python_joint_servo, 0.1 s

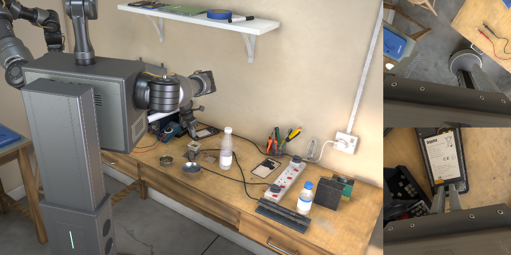R joints 78 12 -111 58 -64 -15 0, 646 -222 20, 22 -20 -96, -66 -75 0, 10. L joints -39 137 29 110 -59 25 144, 479 414 320, 0 0 -100, 0 -100 0, 110. Torso joints 765. Base. Camera -930 -604 950, 85 21 -48, 25 -97 3
right.servo_j([1.354, 0.213, -1.940, 1.008, -1.109, -0.265, -0.006])
right.gripper.move(0.010)
left.servo_j([-0.686, 2.385, 0.505, 1.918, -1.023, 0.442, 2.521])
left.gripper.move(0.110)
torso.move(0.765)
base.move(0.000, 0.000, 0.000)

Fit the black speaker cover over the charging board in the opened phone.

right.servo_j([1.376, 0.225, -1.928, 1.043, -1.136, -0.268, 0.011])
left.servo_j([-0.685, 2.385, 0.505, 1.919, -1.023, 0.442, 2.522])
